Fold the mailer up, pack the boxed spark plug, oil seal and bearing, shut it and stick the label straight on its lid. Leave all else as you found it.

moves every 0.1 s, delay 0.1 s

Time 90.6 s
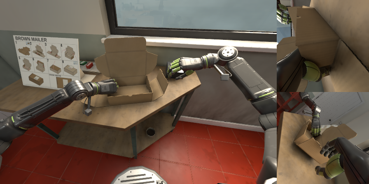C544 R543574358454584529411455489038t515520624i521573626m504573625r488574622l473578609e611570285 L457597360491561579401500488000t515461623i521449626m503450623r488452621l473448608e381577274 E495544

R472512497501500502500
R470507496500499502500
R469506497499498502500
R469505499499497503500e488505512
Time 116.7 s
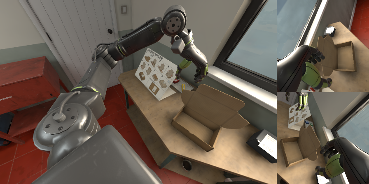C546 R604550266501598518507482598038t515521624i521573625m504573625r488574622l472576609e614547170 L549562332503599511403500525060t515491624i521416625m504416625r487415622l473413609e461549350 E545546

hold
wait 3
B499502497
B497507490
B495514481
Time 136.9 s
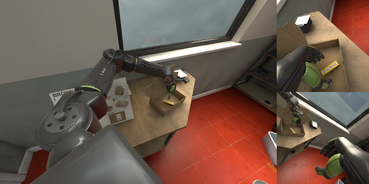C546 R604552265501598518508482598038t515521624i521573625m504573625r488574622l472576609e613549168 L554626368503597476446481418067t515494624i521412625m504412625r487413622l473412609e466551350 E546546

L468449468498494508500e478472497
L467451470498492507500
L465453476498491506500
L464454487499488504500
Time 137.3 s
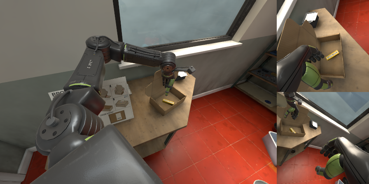C546 R604551265501598518508482598038t515521624i521573625m504573625r488574622l472576609e613548169 L541603356497597475456476414070t515496624i521411626m504411625r487410621l473412609e455539350 E546546

L462459499500484503500
L459463513500479500500
L457467525501475497500e465496490
L455469534502472495500
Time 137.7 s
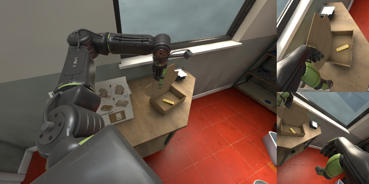C546 R604550265501598518508482598038t515521624i521573625m504573625r488574622l472576609e613548169 L525585355501597475478475406070t515496624i521411626m504411625r487410621l473412610e442534347 E546546

L454471540503470494500
L454474543503469493500
L455476542503469494500
L455485540503469495500
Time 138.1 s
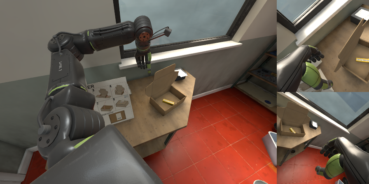C546 R604551265501598518508482598038t515521624i521573625m504573625r488574622l472576609e614548169 L507573372520596483518479404070t515496624i521411626m504411625r487410621l473412610e428537342 E546546

L456495537502470495500
L457509534500471496500
L457520531499471498500
L458532528498472499500
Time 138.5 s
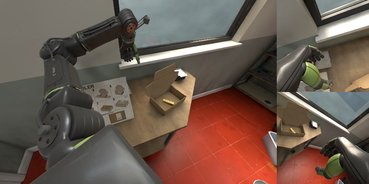C546 R604551265501598518508482598038t515521624i521573625m504573625r488574622l472576609e614548169 L488571389532595496557477421070t515496624i521411626m504411625r487410621l473412610e421541339 E546546

L459540525497472499500
L459544522497473499500
L459544519497475500500
L459541513497478501500
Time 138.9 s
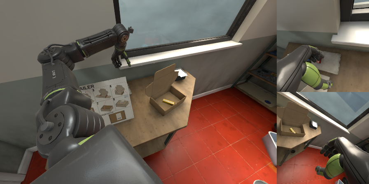C546 R604551265501598518508482598038t515521624i521573625m504573625r488574622l472576609e614548169 L470588401534594506584473452070t515496624i521411626m504411625r487410621l473412610e417546337 E546546

L458538508498480503500
L457535502500482505500
L458531497500485507500
L458528492500487508500
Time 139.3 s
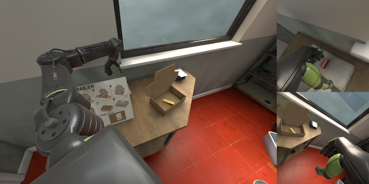C546 R604551265501598518508482598038t515521624i521573625m504573625r488574622l472576609e614548169 L452605405527595512595475481070t515496624i521411626m504411625r487410621l473412610e415549335 E546546

L457527489500489509500
L457527488500490510500
L458527488500490510500
L457527488501489510500
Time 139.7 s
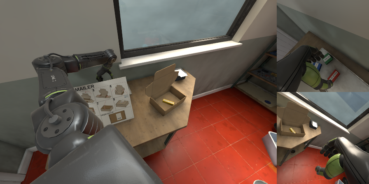C546 R604551265501598518508482598038t515521624i521573625m504573625r488574622l472576609e614548169 L432618402512598516599488498070t515496624i521411626m504411625r487410621l473412610e411552332 E546546

L460525489501490509500
L475515493500494505500
hold
L500498498
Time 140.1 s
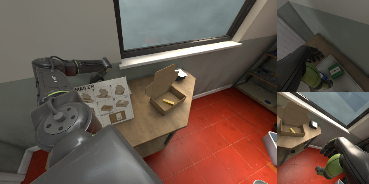C546 R604551265501598518508482598038t515521624i521573625m504573625r488574622l472576609e614548169 L416629399498599517599500511070t515496624i521411626m504411625r487410621l473412610e410553331 E546546

hold
hold
hold
L501499498
L501499497
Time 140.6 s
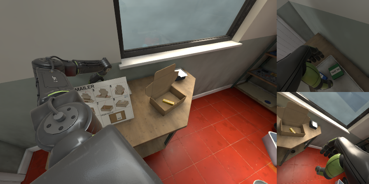C546 R604551265501598518508482598038t515521624i521573625m504573625r488574622l472576609e614548169 L416629398498599517599500512070t515496624i521411626m504411625r487410621l473412610e409553331 E546546

hold
hold
hold
L497512503
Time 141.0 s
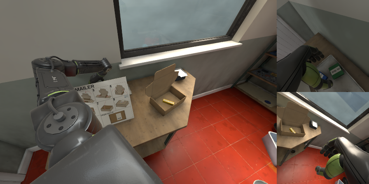C546 R604551265501598518508482598038t515521624i521573625m504573625r488574622l472576609e614548169 L416629398498599517599500511070t515496624i521411626m504411625r487410621l473412610e409553331 E546546

L495526506
L496529507
L496526506
L497522504
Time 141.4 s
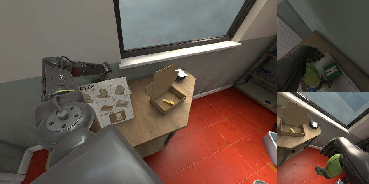C546 R604551265501598518508482598038t515521624i521573625m504573625r488574622l472576609e614548169 L415640401498599516599500511070t515496624i521411626m504411625r487410621l473412610e414554335 E546546

L498518502
L499516501
L499514500
L500508500
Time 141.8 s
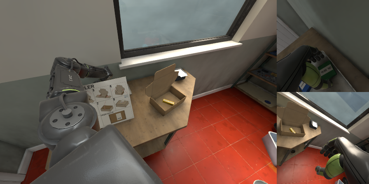C546 R604551265501598518508482598038t515521624i521573625m504573625r488574622l472576609e614548169 L414649402498599517599500511070t515496624i521411626m504411625r487410621l473412610e420556338 E546546

hold
hold
L500498498
L500499498
L498503499
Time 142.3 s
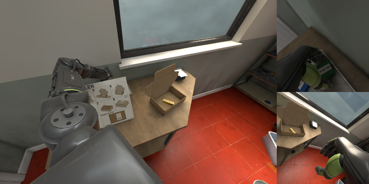C546 R604551265501598518508482598038t515521624i521573625m504573625r488574622l472576609e614548169 L414650402498599517599500511070t515496624i521411626m504411625r487410621l473412610e421557339 E546546

L497507499
L498505499
hold
L500499499501500500500
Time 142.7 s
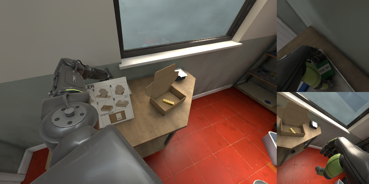C546 R604551265501598518508482598038t515521624i521573625m504573625r488574622l472576609e614548169 L413652403498599516599500511070t515496624i521411626m504411625r487410621l473412610e422558340 E546546

Lt500494500i500505500m500506500r500507500l499502500
Lt500488500i500511500m500512500r500513500l499509500
Lt500488500i500511500r500513500
Lt500489500i500511500m500511500r500511500
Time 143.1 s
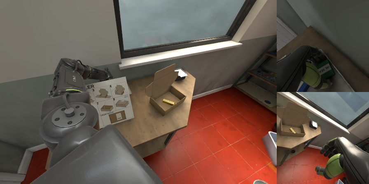C546 R604551265501598518508482598038t515521624i521573625m504573625r488574622l472576609e614548169 L413652403498598517599500511060t515491624i521415626m504416625r487416621l473416611e422558340 E546546

Lt500496500i500502500m500501500r500504500l500502499
Lt501483497i500508499m500503499r500502500l500502499
Lt503467491i500515497m500507498r500503500
Lt504459486i500521495m501510497r501505499l500501500
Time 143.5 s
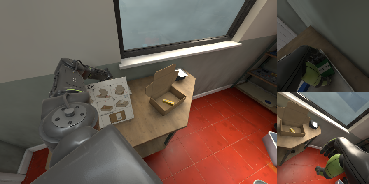C546 R604551265501598518508482598038t515521624i521573625m504573625r488574622l472576609e614548169 L413652403498598517599500511046t515484625i521422626m504422625r487424621l473423609e422558340 E546546

L500497498t503462487r501506499
L501487497t502462487i499525494m501514497l500504500
L501476496t501465489i499523495
L502467493t501468491i499521496m500512498r500505499
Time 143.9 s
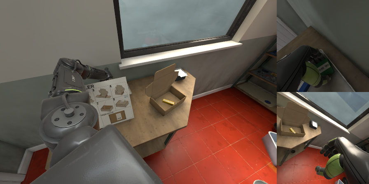C546 R604551265501598518508482598038t515521624i521573625m504573625r488574622l472576609e614548169 L413650402498599517599500511043t516481624i521422625m504423625r488424621l473424609e421557339 E546546

L503463491t500472492i500517496m500510498
L503461490t500476494i500514497m500508498r500503500
L503463491t499480496i500512498m500506499
L502477494t499483497i500511499
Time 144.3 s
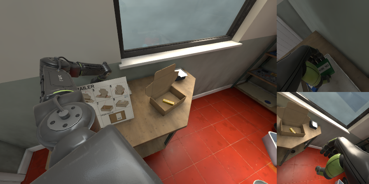C546 R604551265501598518508482598038t515521624i521573625m504573625r488574622l472576609e614548169 L415636399498598517599500512043t516482624i521423625m504424625r487425621l473427609e412553333 E546546

L501492497
hold
L500499499t500480496i500511498
L504496499499501500500t500478496
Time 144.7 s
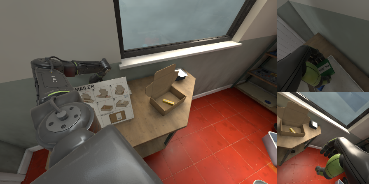C546 R604551265501598518508482598038t515521624i521573625m504573625r488574622l472576609e614548169 L415630398498598517599500511044t515483625i521423626m504424625r487425622l473427609e409553330 E546546

L522483499496506497500t500478495i500512498r500503499
L543470498493512493500t500477495m500506499
L553463498491516491500
L554463498491516492500t500476495m500507499
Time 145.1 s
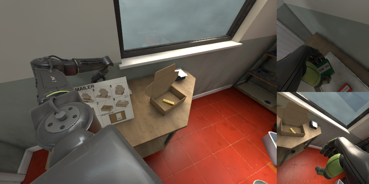C546 R604551265501598518508482598038t515521624i521573625m504573625r488574622l472576609e614548169 L425624398504599512600495503044t515483624i521423626m504424625r487425621l473427609e410552331 E546546

L553463499493516493500i500513498
L552462498495517493500
L551461497498518494500t500477495m501507498
L551461496501519495500e514491509
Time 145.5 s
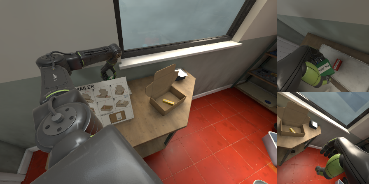C546 R604551265501598518508482598038t515521624i521573625m504573625r488574622l472576609e614548169 L448608397516599498596484479044t515483624i521423626m504424626r487425621l473427609e414550335 E546546

L551459494503519495500e515489508
L550458494506519496500e514488508
L549459493508520497500
L549460493508520497500
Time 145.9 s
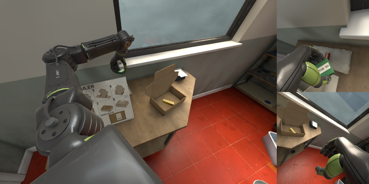C546 R604551265501598518508482598038t515521624i521573625m504573625r488574622l472576609e614548169 L471591395522598497585479452044t515483624i521423626m504424625r487425621l473427609e420546339 E546546

L550464490507519497500
L550469487506518497500
L552476482504517498500
L552484478502515499500
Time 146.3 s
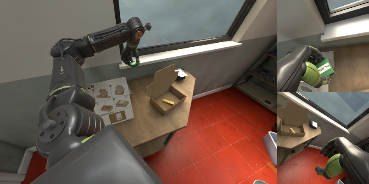C546 R604551265501598518508482598038t515521624i521573625m504573625r488574622l472576609e614548169 L493575391525597501567483427044t515483624i521423626m504424625r487425621l473427609e429541343 E546546

L553492473499513501500e535487510
L554498469498511502500e539486509
L554501467497511502500
L554503466496511502500
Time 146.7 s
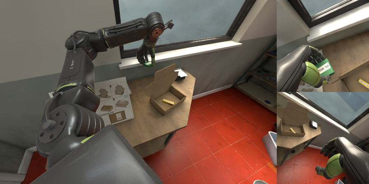C546 R604551265501598518508482598038t515521624i521573625m504573625r488574622l472576609e614548169 L516572380524597496551484416044t515483624i521423626m504424625r487425621l473427609e444536347 E546546

L552505469497510501500
L549509474498509501500
L542516482499507501500e540500499
L536522490500506501500e535503498
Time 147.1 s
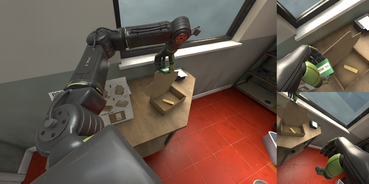C546 R604551265501598518508482598038t515521624i521573625m504573625r488574622l472576609e613548169 L539575367519597488538481409044t515483624i521423626m504424625r487425621l473427609e463534349 E546546

L530529499502504501500e530508498
L525535506504503500500
L520540512505502500500
L517543516505501500500
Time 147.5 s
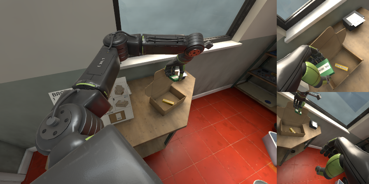C546 R604551265501598518508482598038t515521624i521573625m504573625r488574622l472576609e613548169 L553587366516598489532484407044t515483624i521423626m504424625r487425621l473427609e476537348 E546546

L515544518506500499500
L516544518506500499500
L516544518506500499500e522520494
L516544518506501500500
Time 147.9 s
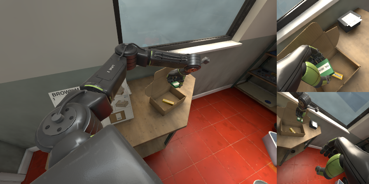C546 R604551265501598518508482598038t515521624i521573625m504573625r488574622l472576609e613548169 L561607373516599496531491405044t515483624i521423626m504424625r487425621l472427609e484547347 E546546

L516544518506501500500t501477495i499512498
L514541516506500499500
L508525510504500499500
L501508504
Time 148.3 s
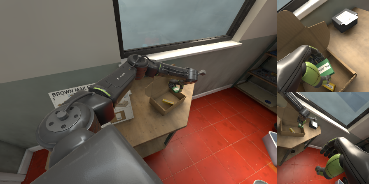C546 R604551265501598518508482598038t515521624i521573625m504573625r488574622l472576609e613548169 L568626381516599503530499405044t515483624i521423626m504424625r487425621l472427609e494557343 E546546

hold
hold
hold
hold
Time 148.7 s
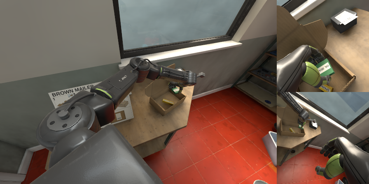C546 R604551264501598518508482598038t515521624i521573625m504573625r488574622l472576609e613548169 L569628382516599505530500404044t515483624i521423626m504424625r487425621l472427609e496559342 E546546

L499499501
L498499501
L498499501
hold
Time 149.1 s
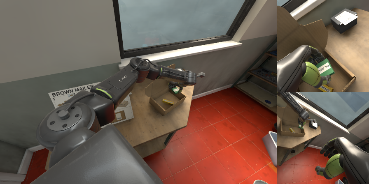C546 R604551265501598518508482598038t515521624i521573625m504573625r488574622l472576609e613548169 L569628382516599505530500404044t515483624i521423626m504424625r487425621l472427609e495559342 E546546

hold
hold
L497515502
L496531504
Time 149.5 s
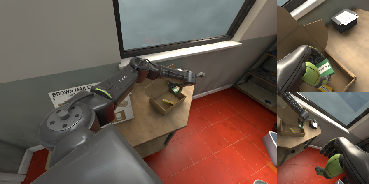C546 R604551265501598518508482598038t515521624i521573625m504573625r488574622l472576609e613548169 L569629383516599505530500404044t515483624i521423626m504424625r487425621l473427609e495559342 E546546

L497538502e509520492
L498535501
L498530499
L498525499
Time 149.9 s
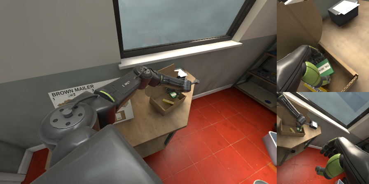C546 R604551265501598518508482598038t515521624i521573625m504573625r488574622l472576609e613548169 L568645384516599505530500404044t515483624i521423626m504424625r487425621l472427609e498567339 E546546

L499518499
L498513500t501482497i500509499m500505499
L499506500t500494500i500503500m500502500r500501500
Lt500501500i500499500m500499500r500499500l500499500
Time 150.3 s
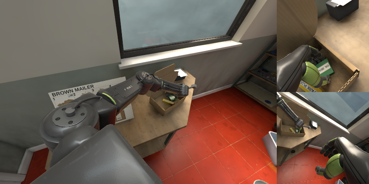C546 R604551265501598518508482598038t515521624i521573625m504573625r488574622l472576609e613548169 L568652384516599505530500404044t515483625i521423626m504424625r487425621l472427609e500573337 E546546

Lt500503500i500497500m500497500r500496500l500496500
Lt500504500i500495500m500494500r500494500l500494500
Lt500508499i500492499m500490500r500491500l500489500
Lt500506500i500495500m500490500
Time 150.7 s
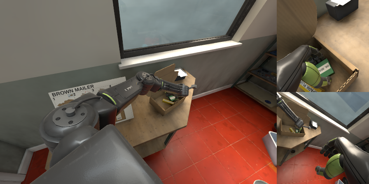C546 R604551265501598518508482598038t515521624i521573625m504573625r488574622l472576609e613548169 L568653384516599505530500404052t515487625i521419626m504421625r487420621l473423609e501573336 E546546

Lt500503500m500491500
Lm500494500l500498500
Ll500498500
hold
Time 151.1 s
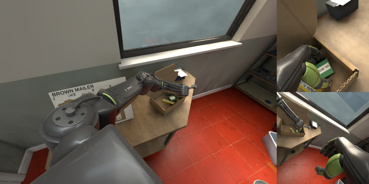C546 R604551265501598518508482598038t515521624i521573625m504573625r488574622l472576609e613548169 L568653384516599505530500404063t515492625i521415626m504411625r487415621l472414609e501573336 E546546

Lm500500501
Lm500501501l500499500
L498496500
L498477500m500502501
L499456500m500503500e491473512
L499445498m500503500e490467513
